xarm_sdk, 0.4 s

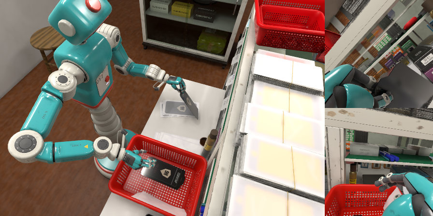R 389 -223 207, 52 58 -63, 84 -50 22, 47, tips 10 3 82, 16 60 83, 4 60 82, -7 27 44, -14 26 40. L 398 142 158, 63 -11 -77, -77 -16 -62, 0, tips 10 -25 82, 13 -32 82, 3 -31 82, -9 -30 80, -17 -30 72. Camera 531 -450 876, -21 54 -82, 93 36 0
right.set_servo_cartesian([389.0, -222.9, 207.1, 160.6, -48.1, 73.8])
right.set_gripper_position(634)
right.move_thumb(9.6, 2.6, 82.2)
right.move_index(15.6, 59.7, 83.0)
right.move_middle(4.4, 59.8, 82.3)
right.move_ring(-6.6, 26.5, 43.8)
right.move_little(-14.3, 26.0, 39.5)
left.set_servo_cartesian([398.3, 141.5, 158.3, -141.2, -11.0, -86.9])
left.set_gripper_position(0)
left.move_thumb(10.0, -25.2, 82.0)
left.move_index(12.6, -31.8, 82.3)
left.move_middle(3.1, -31.5, 81.6)
left.move_ring(-8.6, -29.6, 79.5)
left.move_little(-17.2, -29.9, 72.4)

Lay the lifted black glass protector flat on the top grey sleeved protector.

right.set_servo_cartesian([389.1, -222.6, 207.1, 160.6, -48.1, 73.9])
right.move_thumb(9.8, 1.9, 81.9)
right.move_middle(4.4, 60.0, 82.5)
right.move_ring(-6.6, 26.4, 43.1)
right.move_little(-14.2, 26.0, 39.5)
left.set_servo_cartesian([397.9, 155.9, 154.2, -142.0, 0.1, -80.1])
left.move_thumb(10.5, -40.1, 75.3)
left.move_index(13.5, -25.5, 79.4)
left.move_middle(3.1, -29.9, 80.7)
left.move_ring(-7.9, -27.7, 78.6)
left.move_little(-17.1, -29.7, 72.6)
